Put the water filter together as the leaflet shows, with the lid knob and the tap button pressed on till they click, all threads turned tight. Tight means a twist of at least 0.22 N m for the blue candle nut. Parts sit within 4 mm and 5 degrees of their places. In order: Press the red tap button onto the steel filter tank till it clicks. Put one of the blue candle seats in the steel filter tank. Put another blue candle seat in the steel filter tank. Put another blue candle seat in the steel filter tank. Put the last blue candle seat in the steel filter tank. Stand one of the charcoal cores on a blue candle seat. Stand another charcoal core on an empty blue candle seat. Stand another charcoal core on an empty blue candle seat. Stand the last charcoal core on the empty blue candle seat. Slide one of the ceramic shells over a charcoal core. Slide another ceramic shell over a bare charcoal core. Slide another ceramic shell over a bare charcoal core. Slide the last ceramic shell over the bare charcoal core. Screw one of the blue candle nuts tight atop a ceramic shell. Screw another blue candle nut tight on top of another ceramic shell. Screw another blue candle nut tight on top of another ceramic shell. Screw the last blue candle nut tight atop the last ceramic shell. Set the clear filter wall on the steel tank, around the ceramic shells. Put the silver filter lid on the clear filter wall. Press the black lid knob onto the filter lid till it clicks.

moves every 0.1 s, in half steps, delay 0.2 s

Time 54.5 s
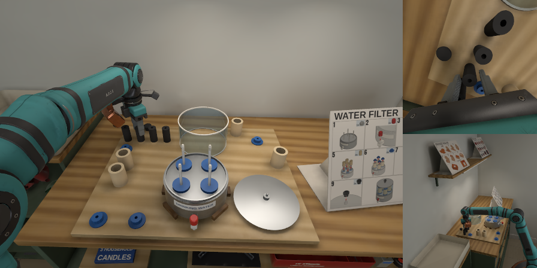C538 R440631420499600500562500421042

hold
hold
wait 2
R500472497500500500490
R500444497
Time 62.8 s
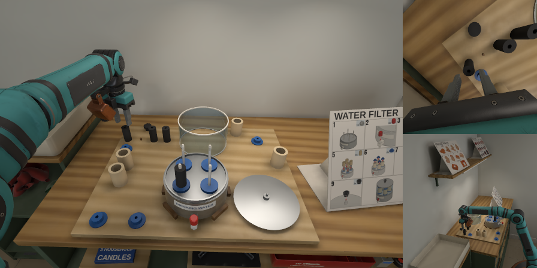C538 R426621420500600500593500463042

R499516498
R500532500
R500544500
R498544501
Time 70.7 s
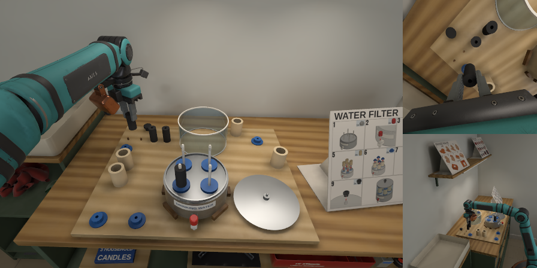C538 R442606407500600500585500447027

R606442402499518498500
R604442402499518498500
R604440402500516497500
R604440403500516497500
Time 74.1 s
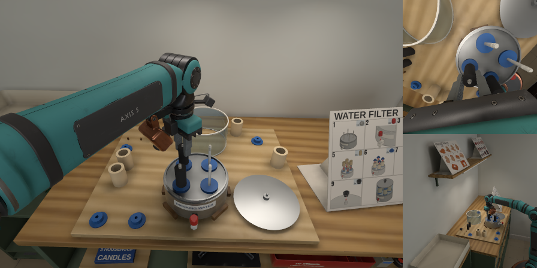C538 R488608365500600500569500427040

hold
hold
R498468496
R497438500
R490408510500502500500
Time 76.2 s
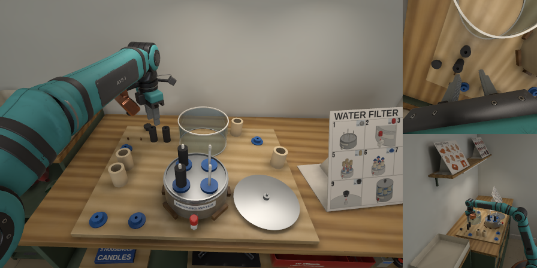C538 R456615416500600500562500422041

hold
hold
hold
hold
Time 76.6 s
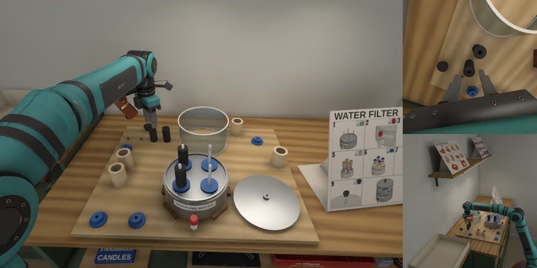C538 R453621420500600500562500422041

hold
R498514499
R500530500
R500542500
R500542500
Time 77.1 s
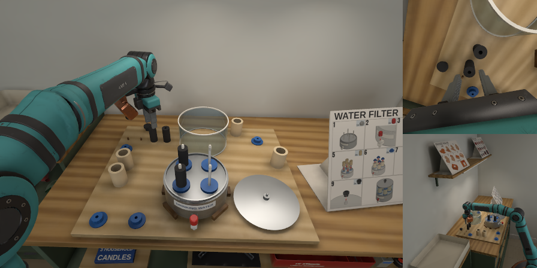C538 R453622420500600500562500422041

R498534499
R497526498
hold
hold
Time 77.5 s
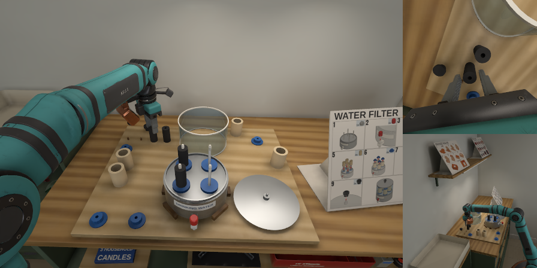C538 R453629420500600500562500422041

hold
R500498497500502500481
hold
hold
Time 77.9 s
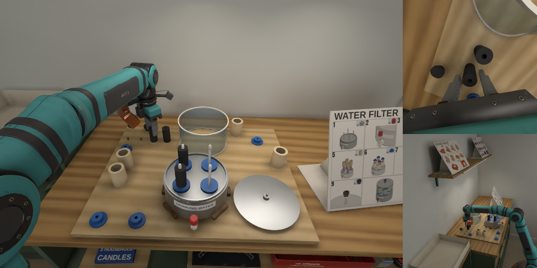C538 R453631420500600500562500422039

hold
hold
R498498499501500498490
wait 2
R498498499500500500500
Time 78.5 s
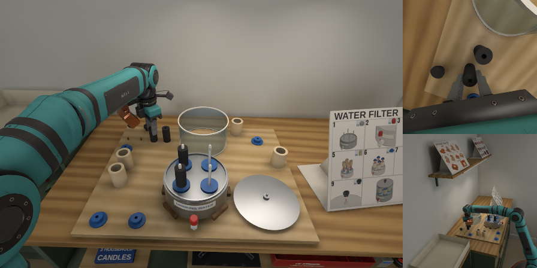C538 R453631420500600500561500421029

hold
hold
R500472497
R500444497
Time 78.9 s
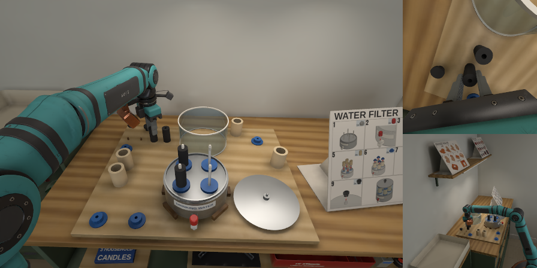C538 R453631420500600500562500421029

R502406494
R507382488
R529382467
R553394442
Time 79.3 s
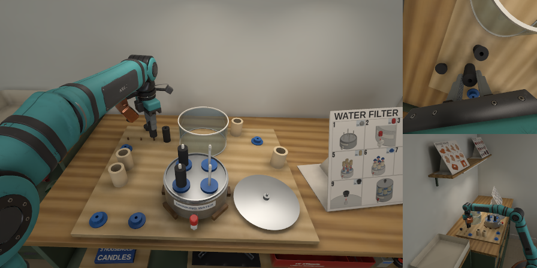C538 R453620420500600500562500421029

R576414419
R587430408
R593442400
R594444399
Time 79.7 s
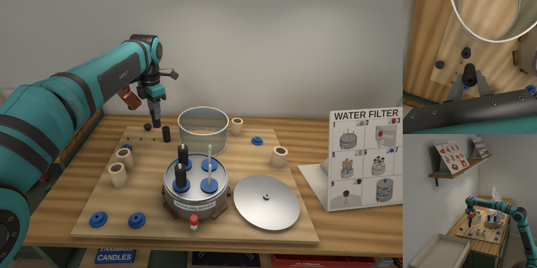C538 R463605410499600501562501421029

R596446397
R597446398
R597446398
R597446398
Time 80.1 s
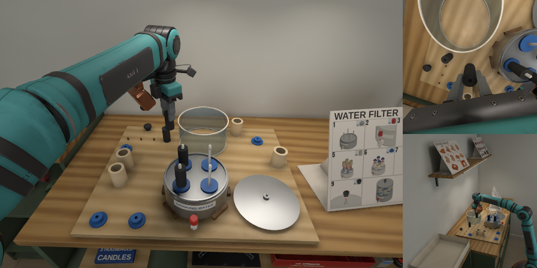C538 R479597394499600501562501421029

R596444397
R596446397
R594454399
R590468405
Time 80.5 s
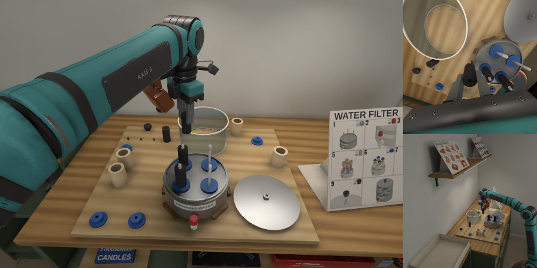C538 R494589379499600501562501421029

R569492425
R548510446
R525516468
hold
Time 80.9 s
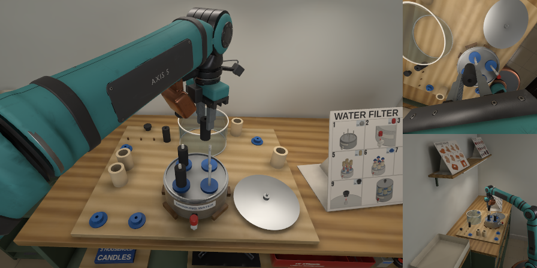C538 R506586366500600501561501421029

hold
hold
R500498497
hold
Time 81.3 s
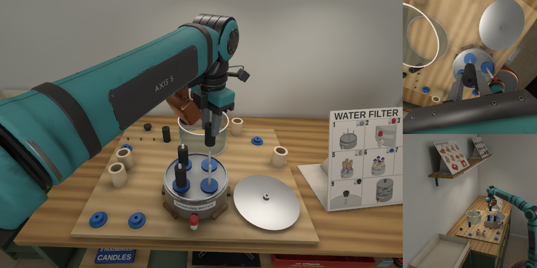C538 R508588364500600500562500421029

hold
R500502497
R498508496
R498512496
R497510498
R498506499
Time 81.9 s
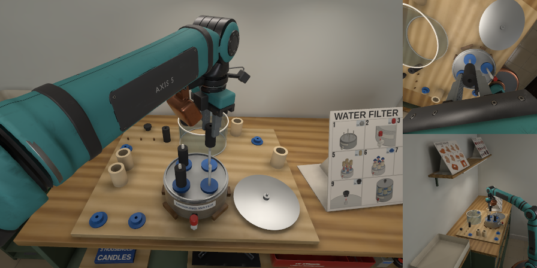C538 R508589364500600500562500421029

hold
hold
hold
R498516496
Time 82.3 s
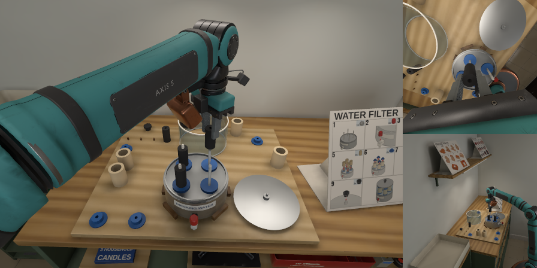C538 R508591365500600500562500421029

R498538496
R498560496
R498572499
R498570499
R498564499
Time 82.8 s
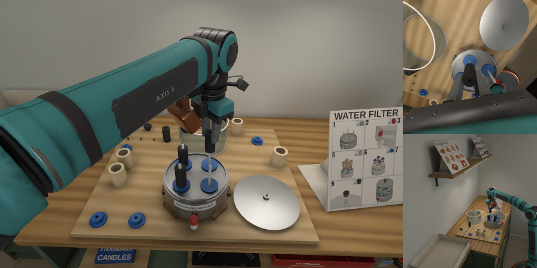C538 R508597364500600500562500421029

R498548496
R498534496500500500513
R500518497
hold
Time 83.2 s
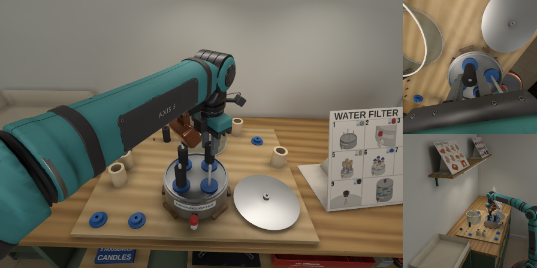C538 R508607364500600500562500421031

hold
hold
hold
R497468498
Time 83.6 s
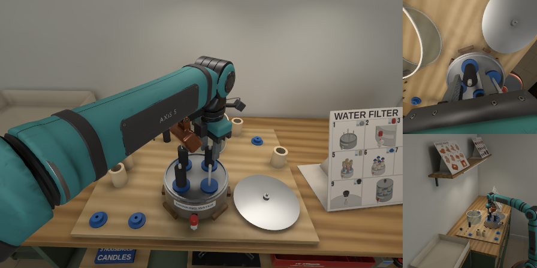C538 R508609364500600500561500421042

R496438499
R488408509
R479398524
R458420554
R437454581
